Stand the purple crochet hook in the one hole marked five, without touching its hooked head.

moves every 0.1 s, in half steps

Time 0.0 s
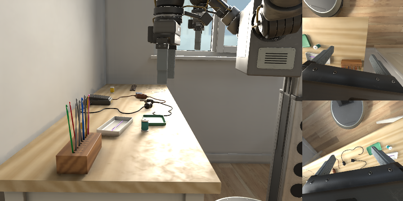C512 R551498513500600500477500403110e553414574 L510518392500600500477500403110e560429362

hold
R500504500 L500504500
R500516500e500516500 L500516500e500516500
R500534500e500534500 L500534500e500534500
R500550500e500550500 L500550500e500550500
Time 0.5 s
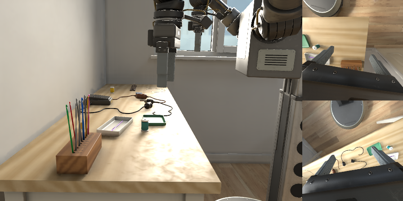C512 R551501513500600500477500403110e553417574 L510521392500600500477500403110e560432362

R500560500e496556499 L500560500e499556499
R500560500e494556500 L500560500e497556497
R501552501e497550500 L501552501e499550499
R500544500e501544501 L500542500e500544500
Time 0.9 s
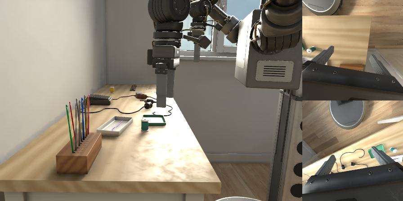C512 R550512513500600500477500403110e552427574 L510532392500600500478500403110e560442362

R501542501e501544501 L501542501e501544501
R500546500e500548500 L500546500e500546500
R500544500e501546501 L500546500e500546500
R500536500e504540501 L500536500e504542501
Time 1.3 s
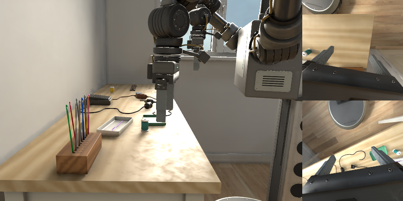C512 R551520513500600500477500403110e552435574 L510540392500600500478500403110e560451362

R500520500e507526501 L500520500e504528501
hold
R501500501
hold
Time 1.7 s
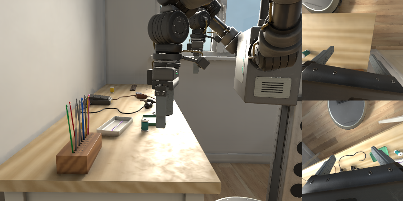C512 R551522513500600500477500403110e553439574 L510543392500600500477500403110e561454362

hold
hold
L499500507501504501460
L494498514501508501460
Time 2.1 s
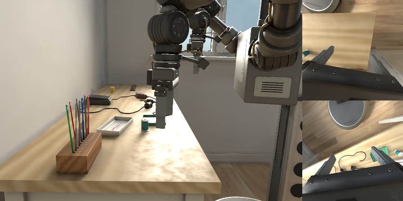C512 R551523513500600500477500403110e553439574 L510543392500600500477500403110e560454362

L488498525503516503460
L480498534506522503460
L476498541508530506462
L474500542507534507500
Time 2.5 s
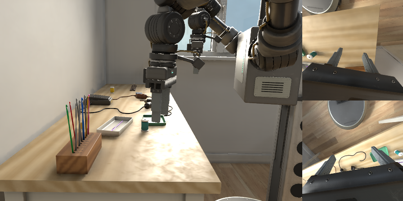C512 R551523513500600500477500403110e553439574 L506543398498600504464503407054e558453364

L477502539508538509500
L478504535507538507500
L480504531507538507500
L483504528506538509500
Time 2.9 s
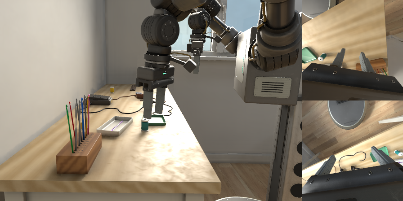C512 R551523513500600500477500403110e553439574 L502543405495599509442504418045e555453366

L487504527507540510500
L490504530508540509500
L488504534508540509500
L486504537507538507500
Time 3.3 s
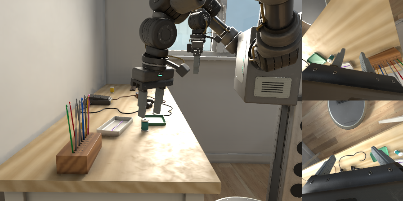C512 R551523513500600500477500403110e553439574 L500544410492599515423504436045e554454366

L478506544506538506500
L474506551507538504500
L467508558506538503500
L463510562504538504500
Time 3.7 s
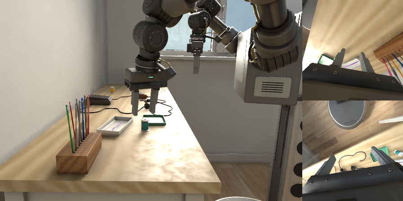C512 R551523513500600500477500403110e553439574 L496545418493598520411503455045e547453371

L457512567504538504500
L453514572504538504500
L448514576503540503500
L444516577503540503500
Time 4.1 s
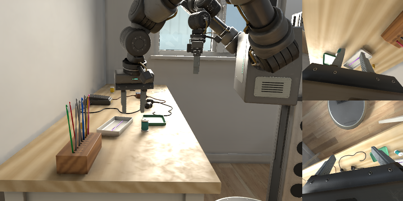C512 R551523513500600500477500403110e553439574 L486548432497597524402502482045e535452383

L441516580503540503500
L441518580503538503500
L443518576503536503500
L450516569503532503500e450524572
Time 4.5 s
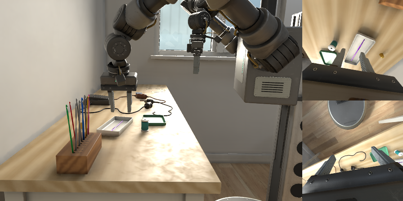C512 R551523513500600500477500403110e553439574 L475551447503597525400501507045e523453399

L463510551501522501500e463526548
L476506532501514501500e476522529
L489502514501508501500e487512513
L497502506
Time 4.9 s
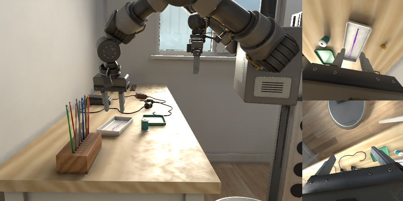C512 R551523513500600500477500403110e553439574 L469553454505597526402500519045e517457406

hold
L500500500
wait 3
L500498500
hold
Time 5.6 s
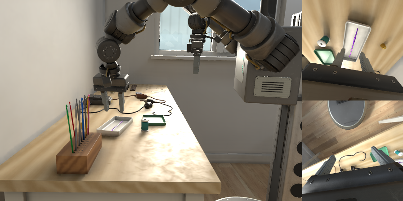C512 R551523513500600500477500403110e553439574 L469553454505596526402500519045e517457406

hold
hold
L499508499500500500471
L499516499
L499532499
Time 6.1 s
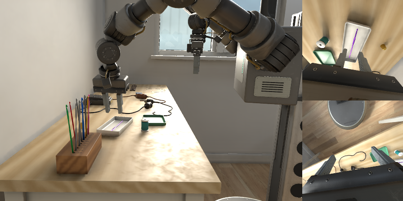C512 R551523513500600500477500403110e553439574 L469554454505596526402500519028e517458406

L500544497
L500554497499500499500
L499554499
L500546500
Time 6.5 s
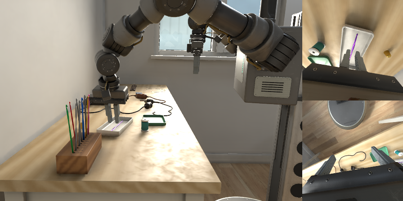C512 R551523513500600500477500403110e553439574 L469564454506597525402501520016e514463407

L500538500
L500526500
L500518500
L500510500
